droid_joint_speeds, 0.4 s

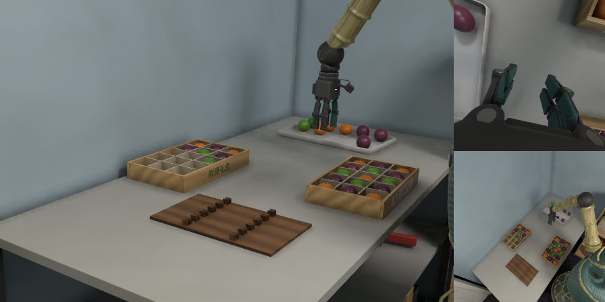R joints 153 20 -26 114 -6 -34 -10, 582 -545 899, 0 1 -100, 29 96 1, 57. Torso joints 542. Base. Camera 255 1309 1321, 33 -90 -28, -94 -35 3

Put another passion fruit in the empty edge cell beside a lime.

[0.17, 0.20, -0.34, 0.01, -0.14, 0.00, -0.22, 0.47, 0.000, 0.000, 0.000, 0.000]
